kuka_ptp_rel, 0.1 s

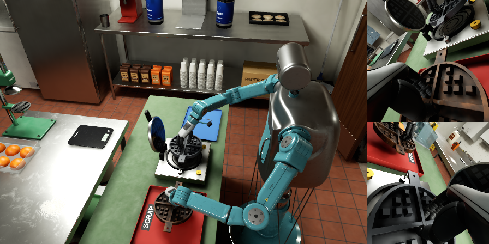R joints 58 22 -60 90 48 -64 9, 541 -33 116, 2 0 -100, 70 72 2, 18, tips 15 31 124, 20 61 124, 4 67 125. L joints 41 53 -35 83 83 -60 -40, 530 338 91, 3 0 -100, -67 74 -2, 17, tips 15 -32 124, 20 -62 124, 5 -66 125. Torso joints 337. Base. Camera 328 1083 1221, 15 -75 -64, -98 -18 -2

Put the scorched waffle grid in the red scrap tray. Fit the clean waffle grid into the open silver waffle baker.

R: PTP_REL {A1 0.02, A2 -1.47, A3 -0.43, A4 -1.52, A5 -0.77, A6 0.47, A7 0.16}
R: GRIP(2.5)
L: PTP_REL {A1 -0.41, A2 -0.20, A3 0.34, A4 -2.08, A5 0.99, A6 0.26, A7 -2.50}
L: GRIP(2.8)
